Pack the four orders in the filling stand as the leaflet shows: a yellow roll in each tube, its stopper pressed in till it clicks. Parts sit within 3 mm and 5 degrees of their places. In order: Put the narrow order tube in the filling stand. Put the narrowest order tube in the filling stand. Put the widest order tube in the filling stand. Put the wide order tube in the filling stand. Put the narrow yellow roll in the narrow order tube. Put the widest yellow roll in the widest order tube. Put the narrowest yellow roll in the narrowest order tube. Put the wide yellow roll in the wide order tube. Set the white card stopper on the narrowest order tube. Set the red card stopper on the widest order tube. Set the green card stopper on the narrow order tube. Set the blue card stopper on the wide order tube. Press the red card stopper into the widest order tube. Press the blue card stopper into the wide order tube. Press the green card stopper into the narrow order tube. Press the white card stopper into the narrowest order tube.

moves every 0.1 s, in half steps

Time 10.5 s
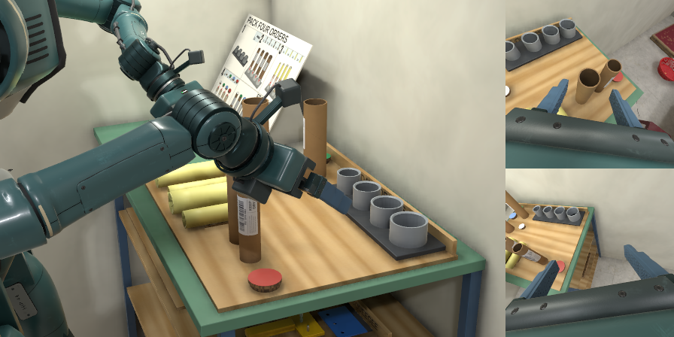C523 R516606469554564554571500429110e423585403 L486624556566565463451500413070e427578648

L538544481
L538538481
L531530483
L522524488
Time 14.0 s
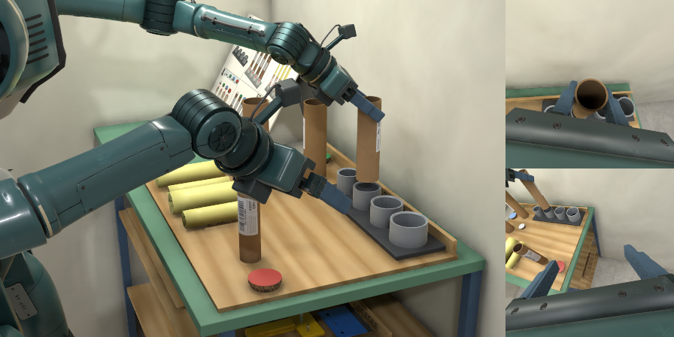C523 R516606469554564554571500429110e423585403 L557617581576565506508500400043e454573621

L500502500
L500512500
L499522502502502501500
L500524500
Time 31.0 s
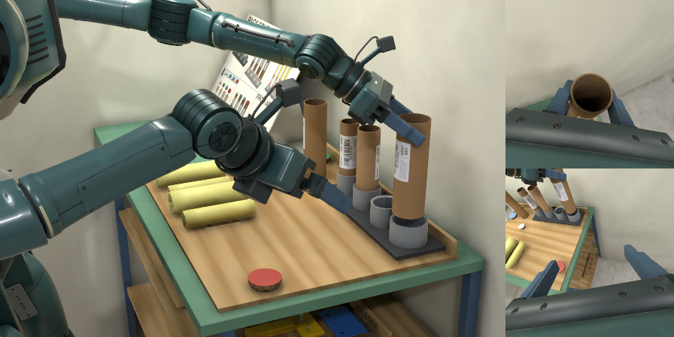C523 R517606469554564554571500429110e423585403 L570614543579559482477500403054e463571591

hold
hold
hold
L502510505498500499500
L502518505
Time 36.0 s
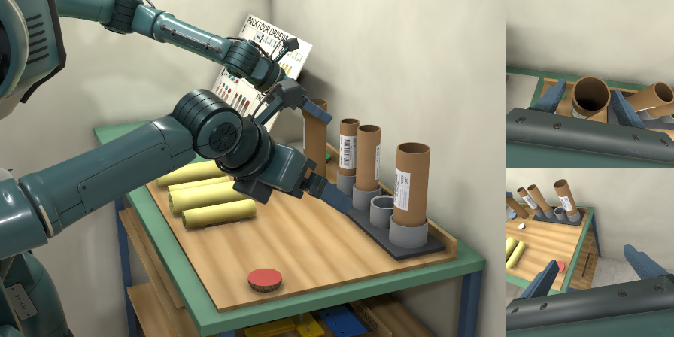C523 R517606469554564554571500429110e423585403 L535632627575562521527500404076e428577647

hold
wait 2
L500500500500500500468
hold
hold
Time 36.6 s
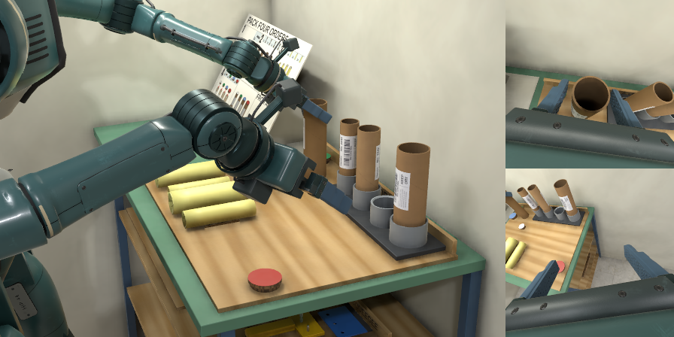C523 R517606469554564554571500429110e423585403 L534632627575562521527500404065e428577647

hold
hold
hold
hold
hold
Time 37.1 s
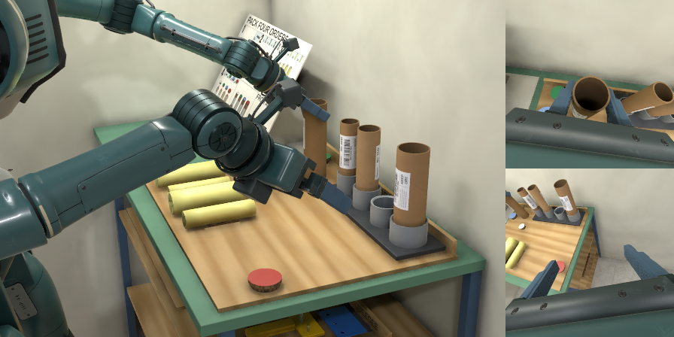C523 R517606469554564554571500429110e423585403 L534632627575562521527500404049e428577647

L498474495
L496446483500502500500
L493430454500506500500
L488434424500508500500
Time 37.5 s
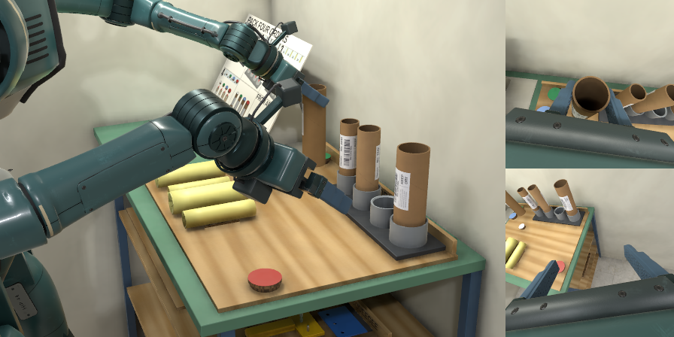C523 R517606469554564554571500429110e423585403 L533620620576562519524500403049e428573648

L490444398500510500500
L497456388500512500500e541486474
L504468380500512500500
L514480378500510500500
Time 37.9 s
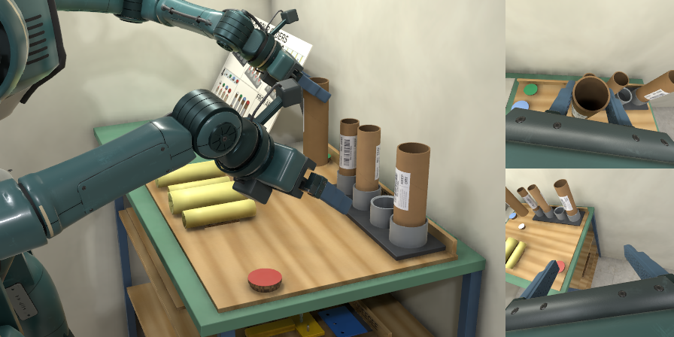C523 R517606469554564554571500429110e423585403 L533612595577562513516500401049e437570643

L526490381500508500500
L538496384500506500500
L557504394500506500500
L576510406498506499500
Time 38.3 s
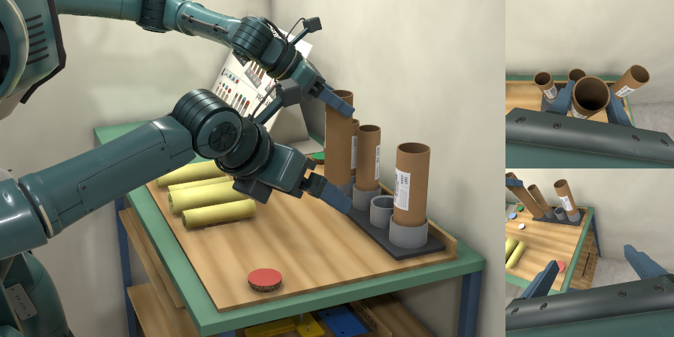C523 R517606469554564554571500429110e423585403 L544612571577563509511500401049e451572626

L589516431498506499500
L592516460
L578514485501504498500
L555510499
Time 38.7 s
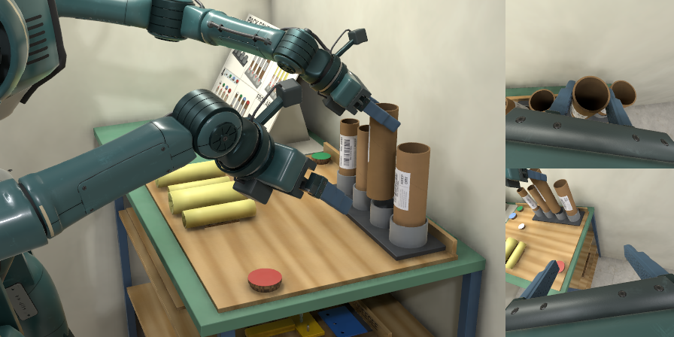C523 R517606469554564554571500429110e423585403 L562615563578562507508500400049e460572606

L526504504
L507500505
L501500503
hold
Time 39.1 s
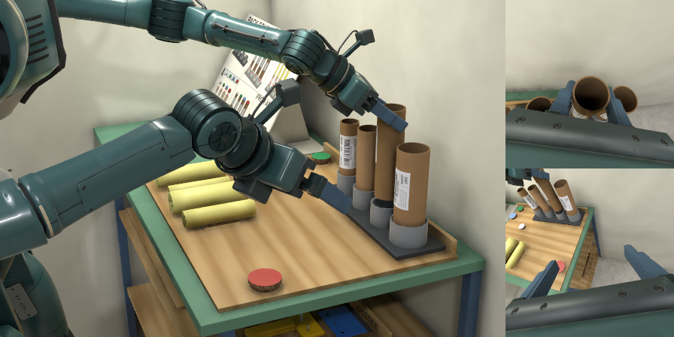C523 R517606469554564554571500429110e423585403 L564615563578562506508500400049e460572603

hold
L499510502
L498520504499500502500
L498524504
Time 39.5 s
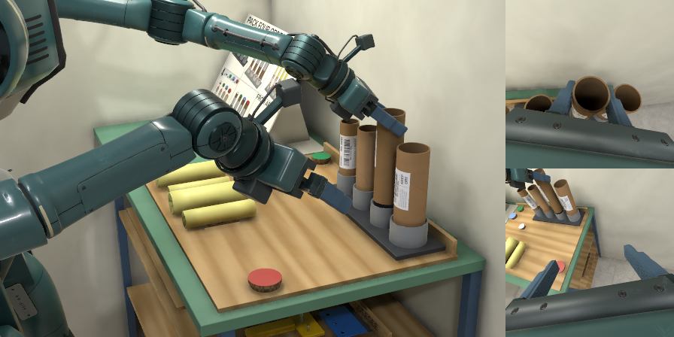C523 R517606469554564554571500429110e423585403 L564618564578563506508500400049e460573603

L499524502
L500530500
L500538500
L500540500
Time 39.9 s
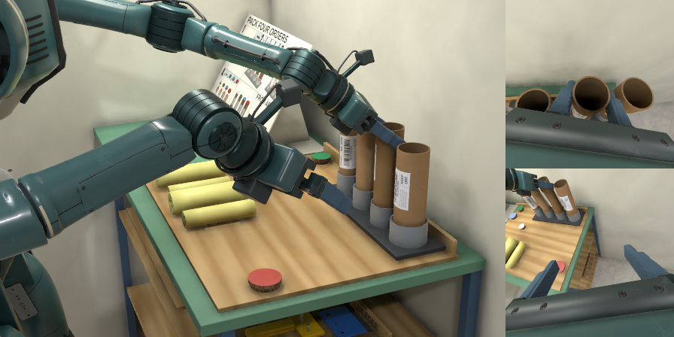C523 R517606469554564554571500429110e423585403 L563625564578563506508500400049e460577602

L500534500
L500520500
L500506500
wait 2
L500500500500500500514
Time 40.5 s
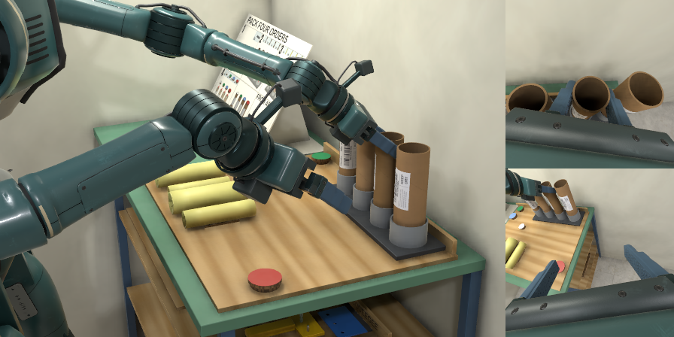C523 R517606469554564554571500429110e423585403 L563629564578562506508500400049e459579600

hold
hold
hold
hold
hold
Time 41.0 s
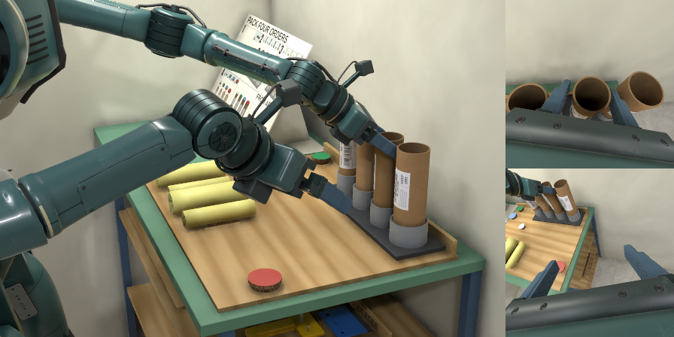C523 R517606469554564554571500429110e423585403 L563629564578562506508500400063e459579600

L477486499
L451472497
L429474499499498502500
L411488500499494502500
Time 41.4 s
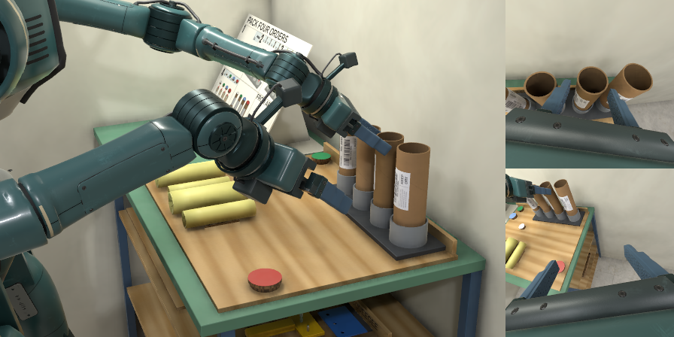C523 R517606469554564554571500429110e423585403 L554625563578563506509500400063e457578610

L392504500498492504500
L376516502500490504500e468514556
L369524502500490504500
L369528502500488504500
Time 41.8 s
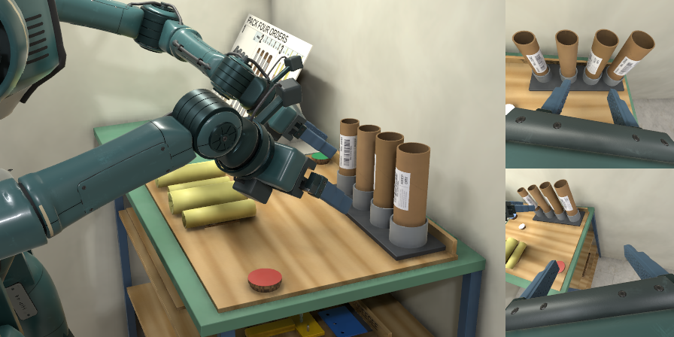C523 R517605469554564554571500429110e423585403 L528627563576565511515500401063e450582622

L371532503500488506500
L370536504498488506500
L372538505498488506500
L372540505500488506500
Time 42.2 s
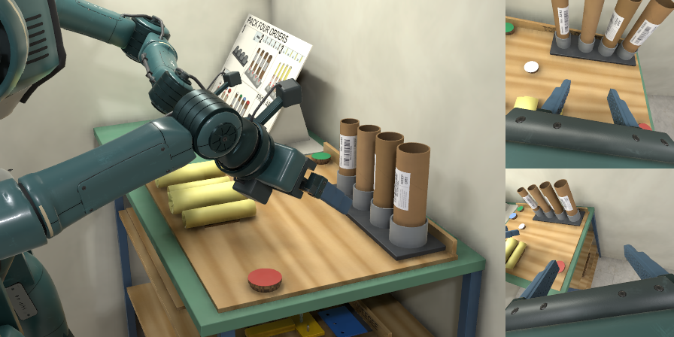C523 R517606469554564554571500429110e423585403 L500634564572567517524499403063e443589627

L373542503500488506500
L373544503500488504500
L377542503500488504500
L388538503498490504500
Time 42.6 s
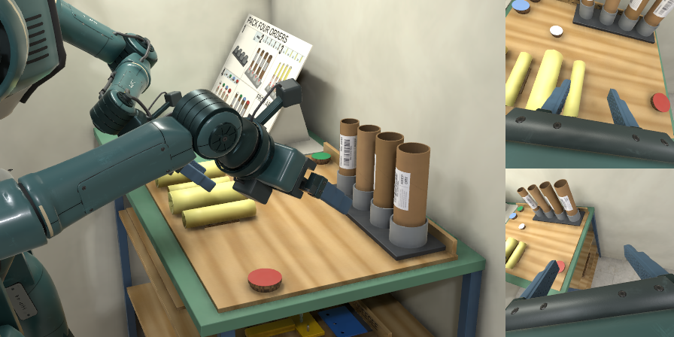C523 R517606469554564554571500429110e423585403 L473642565568570523532500405063e435599627

L414528503498494504500e476530494
L440520503
L470510500
hold
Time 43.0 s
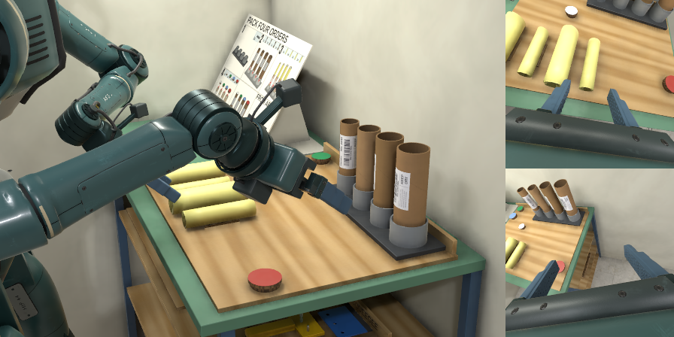C523 R517606469554564554571500429110e423585403 L459647565567571524534499406063e431604627

hold
L500500500500498500500
L500500500
hold
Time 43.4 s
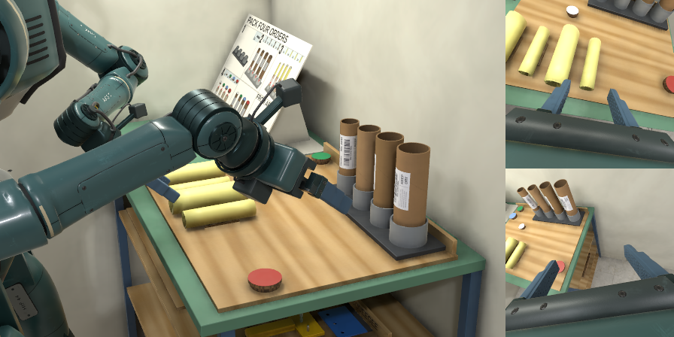C523 R517606469554564554571500429110e423585403 L459647565566571524535499406063e431604626

L500500500500500500488
hold
hold
hold
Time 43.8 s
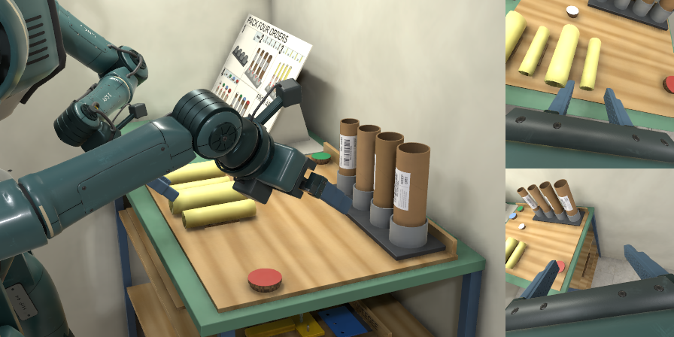C523 R517606469554564554571500429110e423585403 L459647565566571524535499406051e431604626

L502506501
L516526504
L528548510502500501500
L534560512
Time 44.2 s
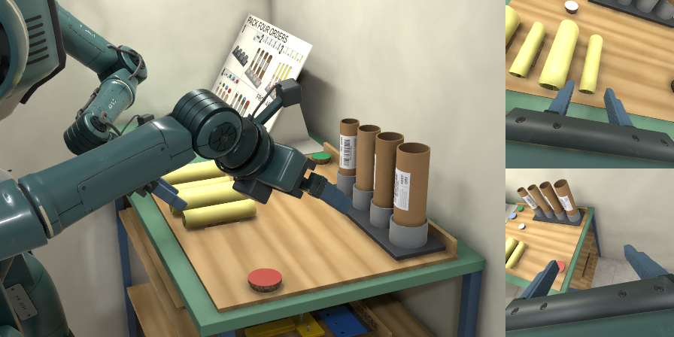C523 R517606469554564554571500429110e423585403 L463654566566571525535500406051e430604627

L534560512
L528548510
L521536507
L511520505
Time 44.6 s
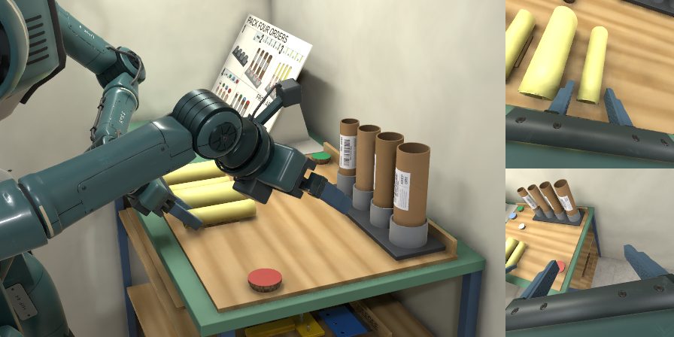C523 R517606469554564554571500429110e423585403 L469664568566571525535501406051e429605627

hold
L500500500
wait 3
L504498502500500500475
L506496502
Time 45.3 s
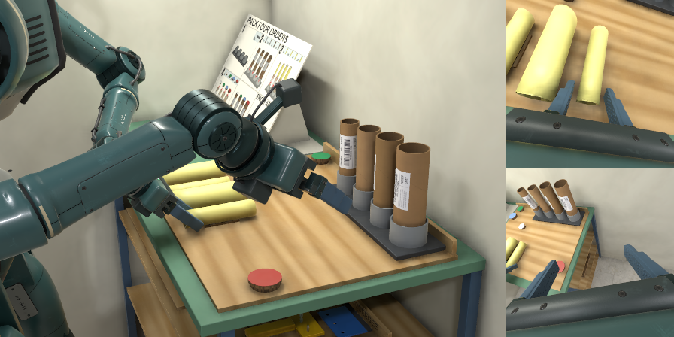C523 R517606469554564554571500429110e423585403 L469664569566571525535500406047e429605627

hold
hold
hold
L500500500
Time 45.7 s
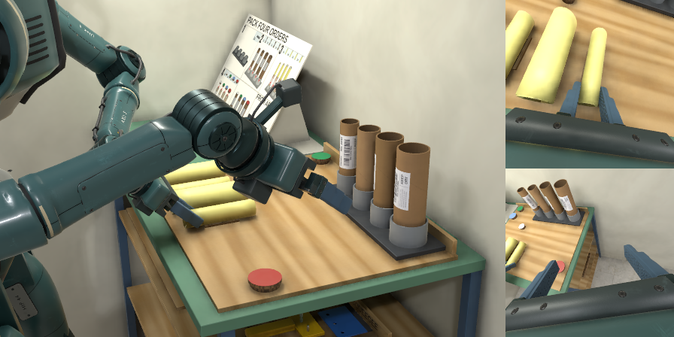C523 R517606469554564554571500429110e423585403 L470664569566571525535500406030e429604627

hold
hold
L504472502496498498500
L512442503488492497500
L528426505471478492500
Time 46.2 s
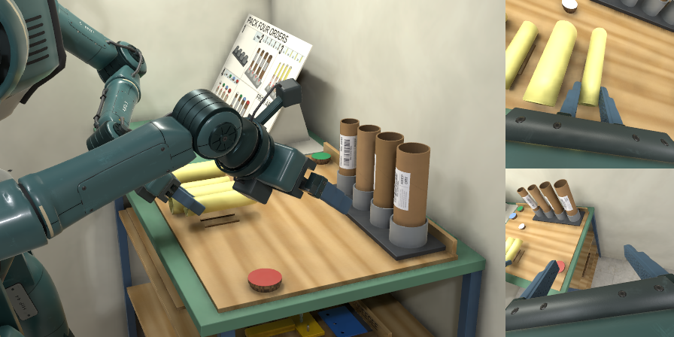C523 R517606469554564554571500429110e423585403 L472655569566571523539493408030e430602629

L543420507454464485500
L552418511444456483500
L557422513440454484500e490482524
L562426513439452485500
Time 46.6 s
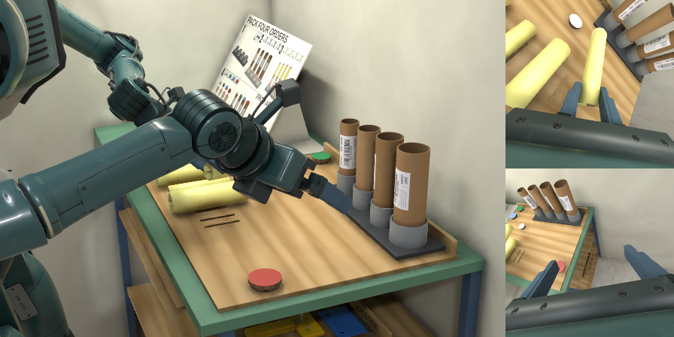C523 R517606469554564554571500429110e423585403 L483638572568571515563453438030e427599635

L564428512439454485500
L566432512438454487500
L569436516438454492500
L574436516438452494500
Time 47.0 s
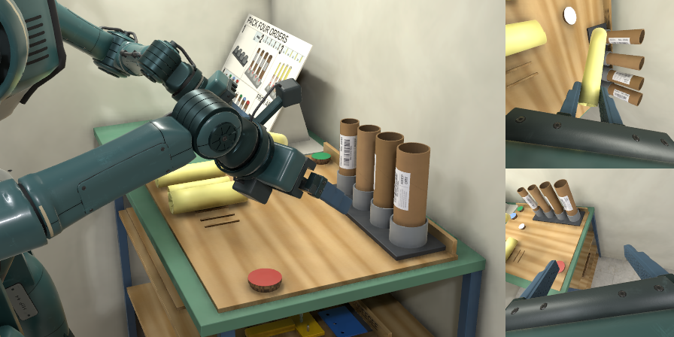C523 R517606469554564554571500429110e423585403 L499623575570571507572431492030e426598637

L576436514438452494500
L576438514439454496500
L577436517438454498500
L577436517437454500500
